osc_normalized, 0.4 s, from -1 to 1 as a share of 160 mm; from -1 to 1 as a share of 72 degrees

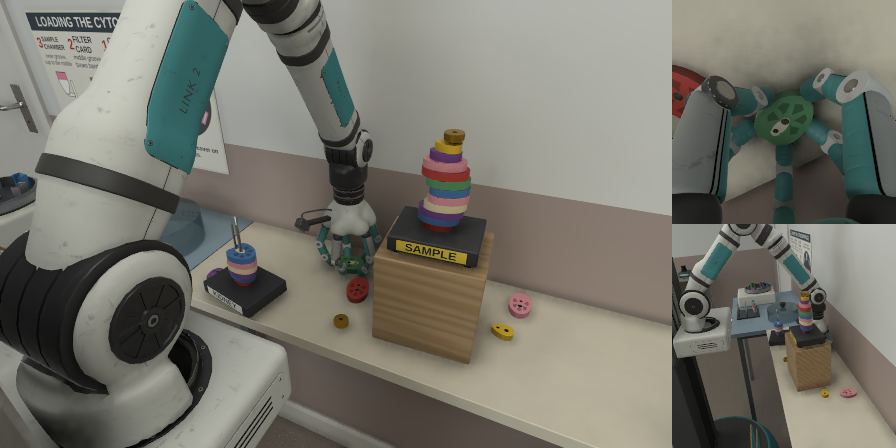R 549 3 15, 0 0 -100, 100 -5 0, 45, tips 0 -28 146, 34 -11 146, 17 23 146, -21 29 146, -33 -11 146. Camera -78 -296 523, 76 40 -51, 45 -89 -3

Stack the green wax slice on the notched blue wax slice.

[0.000, -0.001, 0.136, 0.000, 0.000, 0.000, 0.63, 0.000, 0.014, -0.004, -0.020, 0.009, -0.009, -0.014, -0.020, -0.010, 0.009, -0.021, -0.010, 0.019, 0.008, -0.009]
